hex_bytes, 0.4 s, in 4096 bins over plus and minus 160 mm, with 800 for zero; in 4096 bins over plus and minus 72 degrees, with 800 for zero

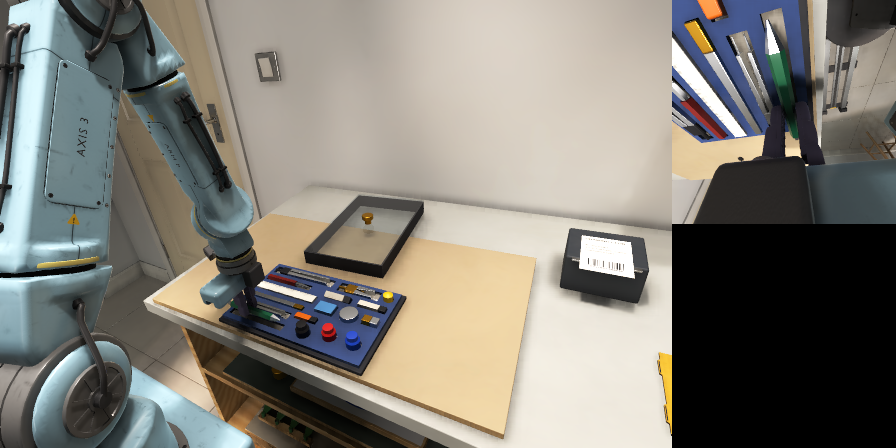R -220 447 548, 0 100 1, -50 1 -87, 12. Base. Camera 499, -6 48 88, 99 12 0

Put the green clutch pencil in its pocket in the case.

817812818800800800FFF800800800
